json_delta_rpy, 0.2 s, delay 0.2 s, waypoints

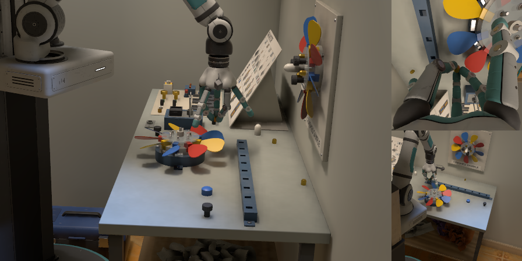R 513 210 104, 0 1 -100, -87 50 0, 9, tips 0 -11 146, 94 -30 143, 8 10 146, -8 11 146, -100 -33 140. Camera 1183 -1358 614, -40 86 -31, 90 43 3

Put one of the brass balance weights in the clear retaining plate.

{"arm": {"position": {"x": -23.8, "y": -54.3, "z": 0.1}, "rotation": {"roll": -0.5, "pitch": 0.2, "yaw": 1.9}, "grip": 0.00, "thumb": {"thumb_x": 0.0, "thumb_y": 11.0, "thumb_z": -7.1}, "index": {"index_x": -0.6, "index_y": 0.2, "index_z": 0.4}, "middle": {"middle_x": -6.7, "middle_y": -8.3, "middle_z": -6.2}, "ring": {"ring_x": 6.5, "ring_y": -8.4, "ring_z": -6.2}, "little": {"little_x": 0.1, "little_y": 0.1, "little_z": 0.5}}}
